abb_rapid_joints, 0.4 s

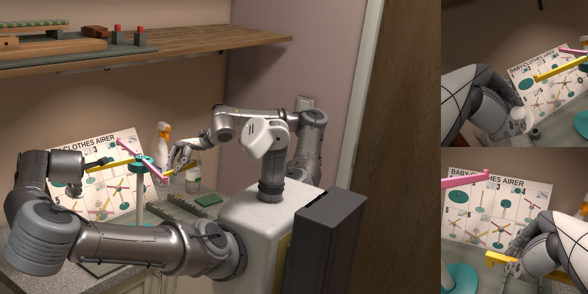R joints 76 90 -61 121 -100 51 -104, 562 -221 208, 13 46 -88, 99 -15 6, 6, tips 17 38 134, 26 60 136, 7 60 135, -11 46 60. L joints 128 99 -117 120 -73 27 -151, 537 216 304, 21 -42 -88, -90 26 -34, 20, tips 15 -31 134, 25 -66 135, 7 -67 135, -11 -46 60. Torso joints 637. Base. Camera -482 1005 922, 53 -77 -36, -80 -59 8
T_ROB_R: MoveAbsJ [76.0,90.0,-60.7,120.7,-100.4,51.1,-104.4], vmax, fine, tool0;
T_ROB_R: g_MoveTo 5.9;
T_ROB_R: Set_thumb [16.5,38.2,134.1];
T_ROB_R: Set_index [25.7,60.1,135.7];
T_ROB_R: Set_middle [7.1,60.4,135.2];
T_ROB_R: Set_ring [-11.2,45.9,60.3];
T_ROB_L: MoveAbsJ [128.3,99.0,-116.6,120.0,-73.0,26.8,-150.6], vmax, fine, tool0;
T_ROB_L: g_MoveTo 19.6;
T_ROB_L: Set_thumb [15.3,-30.8,133.9];
T_ROB_L: Set_index [25.4,-66.0,135.4];
T_ROB_L: Set_middle [7.2,-67.2,135.1];
T_ROB_L: Set_ring [-10.8,-46.2,60.0];
Set_torso [636.8];
Set_base [0.0,0.0,0.0];

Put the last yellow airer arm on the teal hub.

T_ROB_R: MoveAbsJ [87.8,86.7,-55.5,120.7,-95.4,68.3,-96.8], vmax, fine, tool0;
T_ROB_R: g_MoveTo 0.0;
T_ROB_R: Set_thumb [17.5,59.0,126.0];
T_ROB_R: Set_index [23.0,47.6,130.7];
T_ROB_R: Set_middle [5.8,50.7,130.2];
T_ROB_R: Set_ring [-11.2,46.9,60.3];
T_ROB_L: MoveAbsJ [128.2,99.0,-116.6,119.9,-72.9,26.7,-150.8], vmax, fine, tool0;
T_ROB_L: g_MoveTo 4.5;
T_ROB_L: Set_thumb [9.3,-49.8,127.6];
T_ROB_L: Set_index [23.8,-55.4,132.3];
T_ROB_L: Set_middle [6.3,-60.4,133.1];
T_ROB_L: Set_ring [-10.8,-46.0,60.4];
Set_base [0.0,-0.1,0.0];
